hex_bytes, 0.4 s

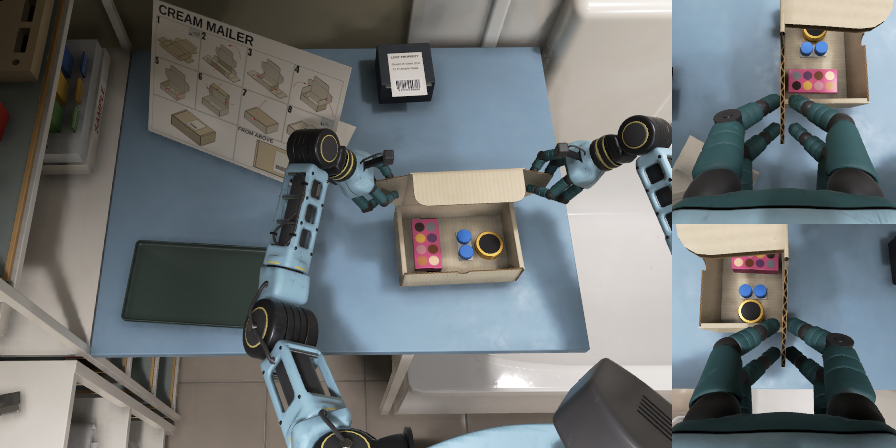R 385 1150 608, -59 81 2, -4 -6 100, 6, tips 18 -12 131, 19 10 131, -19 8 132, -19 -12 131. L 92 1152 594, 58 81 7, 4 5 -100, 6, tips 18 12 131, 19 -10 131, -19 -10 131, -19 13 131. Base. Camera 2159, 0 91 41, 100 0 0

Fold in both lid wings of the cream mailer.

8017AD8086FB87D966FF88008168018007F47F780080E7F680080680180785580D91687E69AFFF8007D180080080E8038008348018007C6800800800800
